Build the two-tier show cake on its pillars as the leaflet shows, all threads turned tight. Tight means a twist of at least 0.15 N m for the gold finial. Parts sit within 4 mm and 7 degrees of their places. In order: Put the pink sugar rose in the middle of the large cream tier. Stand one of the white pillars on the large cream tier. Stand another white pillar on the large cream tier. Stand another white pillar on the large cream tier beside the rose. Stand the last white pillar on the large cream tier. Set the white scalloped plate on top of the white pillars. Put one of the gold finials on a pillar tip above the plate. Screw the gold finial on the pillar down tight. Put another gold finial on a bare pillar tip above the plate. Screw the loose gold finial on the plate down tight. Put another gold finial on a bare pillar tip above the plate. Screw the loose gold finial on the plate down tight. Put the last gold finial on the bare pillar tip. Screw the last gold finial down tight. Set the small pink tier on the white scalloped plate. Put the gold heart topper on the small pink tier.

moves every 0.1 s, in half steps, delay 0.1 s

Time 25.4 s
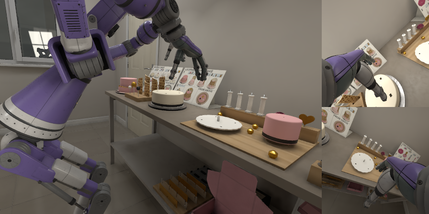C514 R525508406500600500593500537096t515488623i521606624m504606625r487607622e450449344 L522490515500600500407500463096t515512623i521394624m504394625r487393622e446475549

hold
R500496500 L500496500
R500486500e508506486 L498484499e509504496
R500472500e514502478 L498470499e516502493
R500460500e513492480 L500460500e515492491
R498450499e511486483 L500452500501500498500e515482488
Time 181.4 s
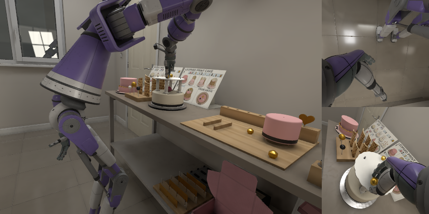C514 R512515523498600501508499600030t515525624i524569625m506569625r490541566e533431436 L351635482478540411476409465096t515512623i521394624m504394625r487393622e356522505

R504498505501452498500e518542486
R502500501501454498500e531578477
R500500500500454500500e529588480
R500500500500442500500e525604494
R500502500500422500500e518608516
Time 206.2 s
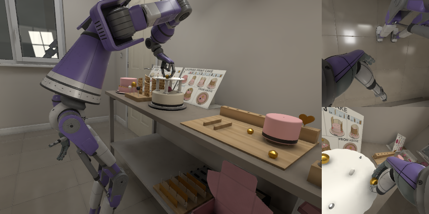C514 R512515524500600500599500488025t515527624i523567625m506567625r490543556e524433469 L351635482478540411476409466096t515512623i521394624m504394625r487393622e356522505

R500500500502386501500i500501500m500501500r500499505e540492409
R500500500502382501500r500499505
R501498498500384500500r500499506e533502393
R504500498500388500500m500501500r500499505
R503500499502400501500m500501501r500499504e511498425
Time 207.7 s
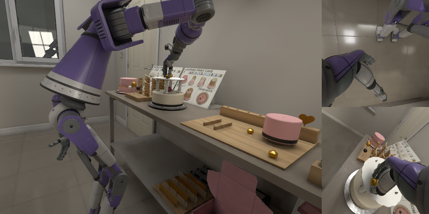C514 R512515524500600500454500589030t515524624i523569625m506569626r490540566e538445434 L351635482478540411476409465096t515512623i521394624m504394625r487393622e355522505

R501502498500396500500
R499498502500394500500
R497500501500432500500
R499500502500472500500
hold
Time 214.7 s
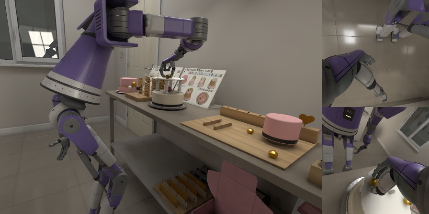C514 R512515523500600501403500526029t515525624i524569625m506569625r490540566e538461448 L351635482478540411476409465096t515512623i521394624m504394625r487393622e356522505

Rt500504500i500496500m500495500
Rt500504500
Rt500504500i500496500m500495500
Rt500502500i499500500m500499500
Rt502516495i499494498m499493497r500500498
Rt503531487i498486495m499486493r500500497
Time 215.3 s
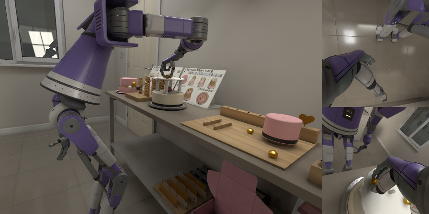C514 R512515524500600500403500526021t515528624i524565625m506564625r490540566e538461448 L351635482478540411476409465096t515512623i521394624m504394625r487393622e356522505

Rt504537482i498482493m499482491
R500500500500504500500t504534484r500500497
R500500500500544500500t504534484i497481493m499481491r500500497e506486464
R501500498498588499500t504532486i496482494m499482492
R502500497500600500500t504528488i497485495m500485494r500500497e507462424
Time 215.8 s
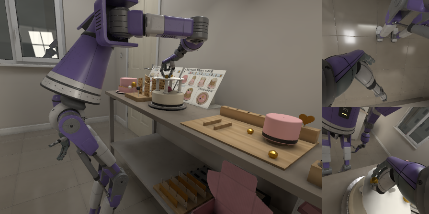C514 R512515524500600500407500538015t515533623i525563624m505563624r490541562e538460445 L351635482478540411476409466096t515512623i521394624m504394625r487393622e356522505

R500500500502590501500t503525490i497488496m501489495e500446443
R499500502500582500500t503520493i498490497m501491496r500501497
R500500500500578500500t502516495i498492498m501492497r500501497e488430481
R498500499502570501500t502514496i499493498m501494498
R498502499500566500500t502513496r500501498e493480500
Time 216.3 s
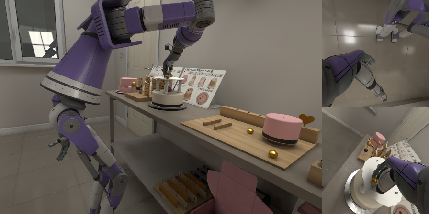C514 R512515523501600500471500596017t514531624i524563625m506563625r490542557e537442432 L351635482478540411476409465096t515512623i521394624m504394625r487393622e356522505

R498502499497570501500t502512497i499495499m500495498e507524497
R500500500500584500500t502513496i498494498m500494497r500501499
R502500501501592498500t503517495i498492498m500491497r500501500
R501502503500602500500
R501500503500614500500t504518494i498491497e489502594
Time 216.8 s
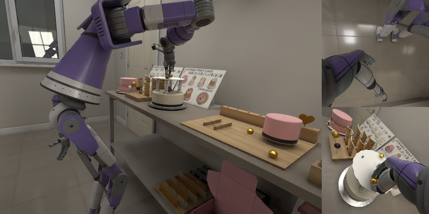C514 R512515523500600500532500595017t514531624i524563625m506563625r490543555e538446435 L351635482478540411476409465096t515512623i521394624m504394625r487393622e356522505

R502500501500620500500
R502502501498620499500t503516495i499493498m499492497e472506614
R499500502498620499500e461502612
R499500502497620498500t503515495m500494497e453490603
R500502500497622498500e449482590
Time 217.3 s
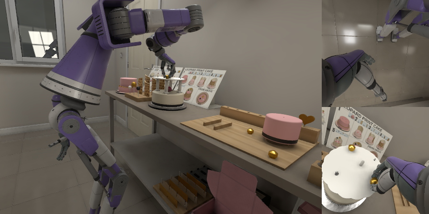C514 R512515523499600501598501518017t514531624i524563625m506562625r490543556e532448461 L350635482478540411476409465096t515512623i521394624m504394625r487393622e355522505

R500502500497616501500e451474571
R498500499497602501500t504516495e451462557
R500498500497586501500t505519494i498492497m500492497e461472540
R498500499497576501500t505520493m499491497e448450538 Le502498501
R498500499500552500500e447440528
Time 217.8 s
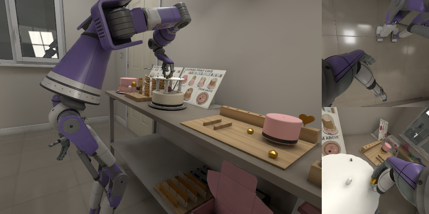C514 R512516524500600500565500424016t514531624i524562625m507563624r490543556e517437481 L350635482478540411476409465096t515512623i521394624m504394625r487393622e355522505

Rt505521493i498491497
R500498500500506500500
hold
hold
R498500499499494502500t505517495i499492498m500492497
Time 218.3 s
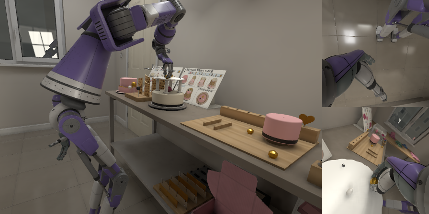C514 R512515524501600500551500414016t513531624i523562625m506563625r490543556e513433483 L351635482478540411476409465096t515512623i521394624m504394625r487393622e356522505

R500500500499482502500t502508498i499496499m500496499e511504490
R502500501502452501500t499500500i499500500m500501500e524510480
R502500501502422501500t499499500i500501500e532506468
R502500501500406500500t499499500i500501500m500502500
R499500502501410498500t499499500i500502500m500502500
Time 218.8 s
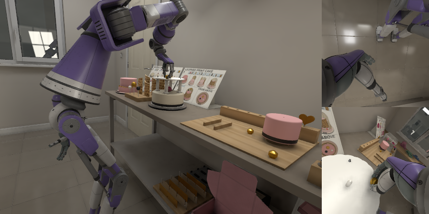C514 R512515524500600500577500436020t514529624i523564625m505564625r490543556e517434479 L351635482478540411476409466096t515512623i521394624m504394625r487393622e356522505

R499500502501442498500t499497500i500503500m500504500
R500500500500482500500
R500500500
Rt501498500i500501500r500498505
R500500500500500500500t502503500i500498500m501498500r500497510
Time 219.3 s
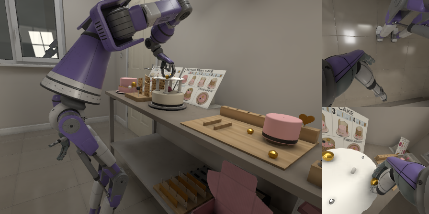C514 R512515524500600500597500474026t513526624i524567625m505568625r490543556e520432474 L351635482478540411476409465096t515512623i521394624m504394625r487393622e356522505

Rt502505500i500496500m501496500
Rm501495500
Rt500504500i500496500m500495500r500500502
Rt500499500i500496500m499500500
Rt500501500i500501500m500499500
Rt502517495i499494498m500492497r500500498
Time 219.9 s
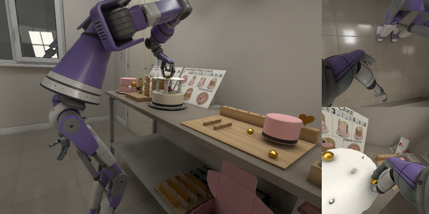C514 R512515524500600500597500474020t515528625i524562625m506565626r490540566e520432474 L351635482478540411476409465096t515512623i521394624m504394625r487393622e356522505

Rt504531487i498487495m500485493r500500497
R500500500500502500500t503530488m499485493r500500497
R500500500500516500500i498487495m499484493r500500497
R501500498500532500500r500500497
R501500498500538500500r500500497
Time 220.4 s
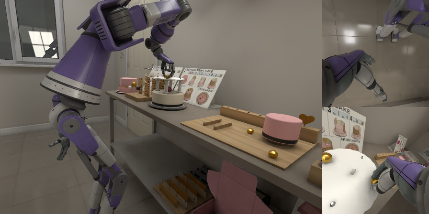C514 R512515524500600500593500463015t514532624i524560624m507564625r490540562e519433476 L351635482478540411476409465096t515512623i521394624m504394625r487393622e356522505

R501500498500540500500t505532486i497487495m498482492r500500497e489506517
R501500498500540500500t507536482i497485494m498480490r500501497
R499498497500540500500t508539480i497483493m498478489r500501497
R499498497500540500500
R501500498500540500500r500501498
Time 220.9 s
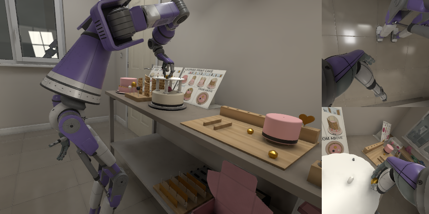C514 R512515524500600500576500435013t512533623i524560624m501562624r490541557e518435479 L351635482478540411476409466096t515512623i521394624m504394625r487393622e356522505

R502498497500540500500m506482491
R502498497500540500500t509536482m506483492r500502499e491498511
R502498497500524500500t509535483m504483491
Rt509533484i495484493m500483492
R503500499500502500500t509530486i495485494m500485492
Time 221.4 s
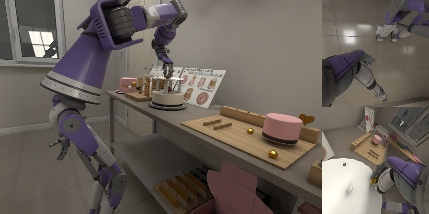C514 R512515524500600500555500416013t511533623i525560625m504562625r490543556e516437482 L351635482478540411476409466096t515512623i521394624m504394625r487393622e356522505

Rt509528488i496486495m501486494
Rt507522492i497490496m500489495
R501500498500494500500t503508498i499496499m500496499
R499500497500482500500t500499500i500501500m500501500
R500500500500452500500i500501500
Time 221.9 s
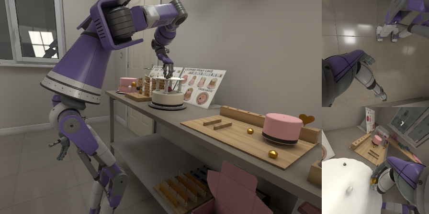C514 R512515524500600500557500418016t511531624i525561625m504563625r490543556e516436482 L351635482478540411476409466096t515512623i521394624m504394625r487393622e356522505

R501500503500422500500t500499500i500502500m500502500e519492474
R499500502500408500500i500502500m500502500
R500500500502412501500t500495500i500505500m500506500r500499502
R500498500500442500500t501494500i499505500m501506500r500499505
R500500500500478500500t502495500i499504500m501503500r500499505
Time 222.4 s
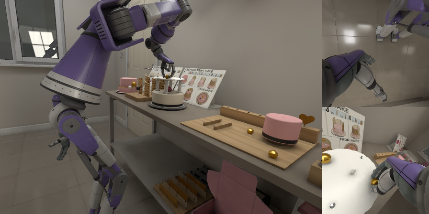C514 R512515524500600500597500476027t512525624i525566625m505569625r490542558e521433473 L351635482478540411476409465096t515512623i521394624m504394625r487393622e356522505

Rt502499500m501500500r500499505
R500500500t502501500i499501500m501499500r500499505
Rt502503500i499498500m501498500r500498505
R500500500500500500500t501508500i499492500m501493500
R500500500t501503500i500499500m500499500
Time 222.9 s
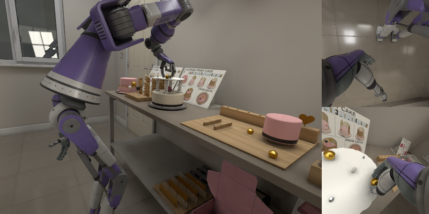C514 R512515524500600500597500477027t515525624i524567625m506569625r490540565e521433473 L351635482478540411476409465096t515512623i521394624m504394625r487393622e356522505

Rt501516496i499494498m499492497r500500498
Rt500498500i500497500m500499500r500501500
Ri500498501m500501501r500500501
Rt501512496i500497499m500495498r500501500
Rt503529489i498489495m499487494r500500497
R500500500500504500500t503532487i498487494m499486493
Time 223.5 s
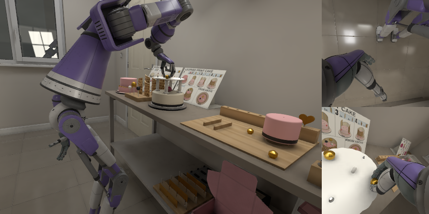C514 R512515524500600500597500477017t515531623i523562624m506564624r490541565e521433473 L351635482478540411476409465096t515512623i521394624m504394625r487393622e356522505

R500498500500518500500t503527490i498489496m500488495r500500497
R502498501500534500500t503527489i498488496m500487495r500500497e489504517
R503500499500542500500t504530487i498486495m500485494
R501498498500544500500t506534484i498485494m499483492r500500497
R501498498500544500500t509537482i497484494m499481491
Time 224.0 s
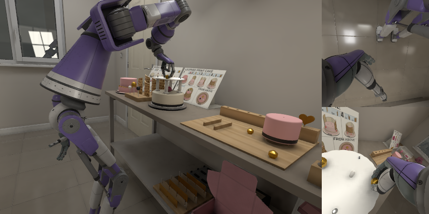C514 R512515524500600500587500450015t511532623i524560624m507565625r490541560e519435477 L351635482478540411476409466096t515512623i521394624m504394625r487393622e355522505

R501500498500544500500t511537481i497485494r500501497
R500500496500544500500m499480490
R500498496500542500500t513538481r500501498
R499498497499528502500
Rt515538481r500501499
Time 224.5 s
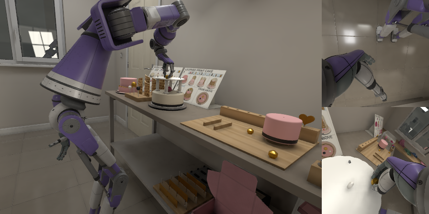C514 R512515524500600501566500425015t509532623i524559624m508565625r490542557e518438480 L351635482478540411476409466096t515512623i521394624m504394625r487393622e355522505

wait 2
Rt508521493i498493498m498489496
Rt498500500i499500500m500499500
Rt498499500i500501500m500501500
R498500496t499499500i500502500m500501500
Rt500499499i500502499m500502499
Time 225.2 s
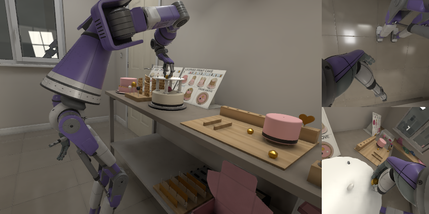C514 R512515524500600500564500423018t509530624i523560624m508566625r490543556e518439480 L351635482478540411476409466096t515512623i521394624m504394625r487393622e355522505

Rt500499499i500502500m500503500
R498500499500500500500t502494500i500507501m500505500r500498504
R498500499t505494501i500508501m499502501r500498506
R500490500t505496501i500507501m499500500r500498506e496488500
R500470500t503500500i500502500r500499506
